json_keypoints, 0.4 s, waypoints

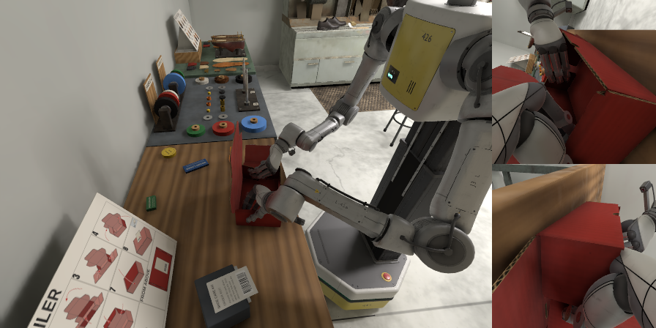R 588 -9 38, 85 -3 -52, 4 100 0, 0, tips 17 43 133, 25 57 136, 6 55 134, -12 53 131. L 610 186 50, 53 -10 -84, 10 99 -6, 21, tips 12 -13 134, 25 -50 134, 6 -50 134, -11 -52 131. Base. Camera 636 709 715, -2 -76 -65, -100 5 -2
{"right": {"points": [485.7, -5.2, 101.0, 587.5, -19.1, 38.3, 588.2, 0.9, 38.2], "thumb": [17.5, 43.4, 132.7], "index": [24.8, 57.0, 135.8], "middle": [5.6, 55.1, 134.4], "ring": [-11.9, 53.2, 130.8]}, "left": {"points": [547.1, 198.0, 151.7, 612.3, 206.3, 49.2, 608.3, 165.2, 51.7], "thumb": [12.3, -12.7, 134.5], "index": [24.9, -50.2, 134.4], "middle": [6.1, -50.3, 134.0], "ring": [-11.5, -51.6, 131.2]}, "base": [0.0, 0.0, 0.000]}

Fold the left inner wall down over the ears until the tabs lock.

{"right": {"points": [484.8, -6.9, 91.3, 588.5, -19.8, 31.4, 589.0, 0.2, 31.4], "thumb": [20.5, 76.4, 114.7], "index": [19.9, 34.2, 124.4], "middle": [5.7, 46.8, 129.6], "ring": [-11.2, 47.7, 127.7]}, "left": {"points": [543.4, 196.8, 144.1, 613.9, 200.9, 46.5, 611.8, 179.0, 46.5], "thumb": [12.7, -28.8, 132.1], "index": [21.8, -41.0, 130.0], "middle": [5.8, -45.9, 132.3]}, "base": [-0.1, 0.1, 0.000]}
